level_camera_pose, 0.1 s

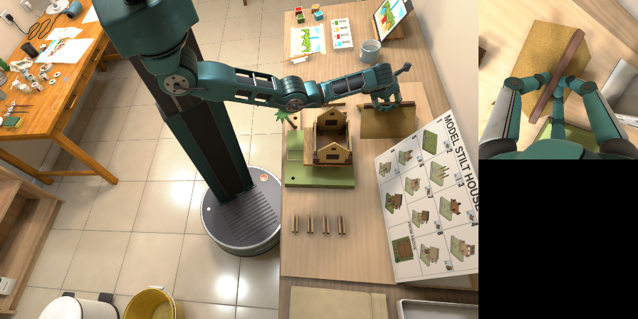R 375 867 706, 34 94 -4, -11 0 -99, 8, tips 0 -23 153, 6 4 153, -6 4 153. Base. Camera 975, -17 83 53, 98 20 0
R594717426534594496489500401008t500500500i500500500m500500500 B500500500

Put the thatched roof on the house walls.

R594715426534594496489500401010t500521490i477487482m524486481
